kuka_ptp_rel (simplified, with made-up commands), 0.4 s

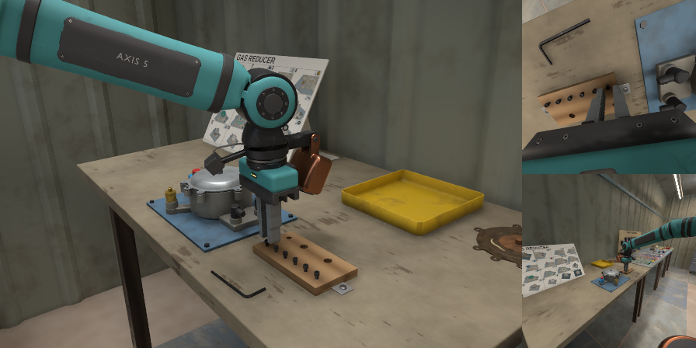R joints 26 10 103 0 68 -13, 649 -293 37, 0 0 -100, 22 98 0, 16. Base. Camera 194 -791 383, 62 70 -34, 74 -68 -5

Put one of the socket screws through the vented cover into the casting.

PTP_REL {A1 0.05, A2 -0.02, A3 0.24, A4 0.01, A5 -0.31, A6 -0.06}
GRIP(10.8)
